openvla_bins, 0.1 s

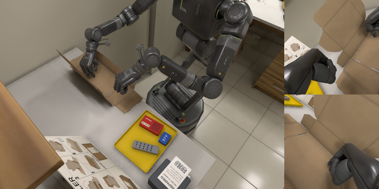R -275 -111 1085, 9 72 68, -43 65 -63, 0, tips 21 44 80, 17 50 125, 6 43 74, -10 40 66, -22 39 60. L -95 -27 898, -18 62 76, 93 -15 34, 0, tips 31 -55 84, 17 -53 126, 6 -45 81, -11 -41 76, -24 -41 77. Base. Camera 1664, 1 -58 -81

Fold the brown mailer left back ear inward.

128 128 128 128 128 128 0 128 128 128 128 128 128 128 128 128 128 128 128 128 128 128 128 128 128 128 128 128 0 128 128 127 128 129 128 128 128 128 128 128 128 128 128 128 128 128 128
